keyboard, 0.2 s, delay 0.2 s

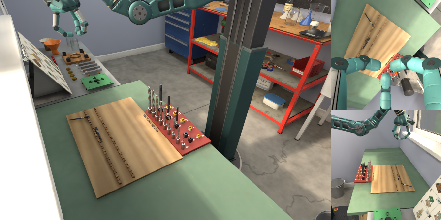R -335 268 830, 12 99 3, 82 -12 56, 18, tips 0 -18 137, 15 9 136, -15 9 136. Base. Camera 657, 1 60 80, 100 -1 0

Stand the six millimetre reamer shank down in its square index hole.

> a1 w2 B 2 0 0.2
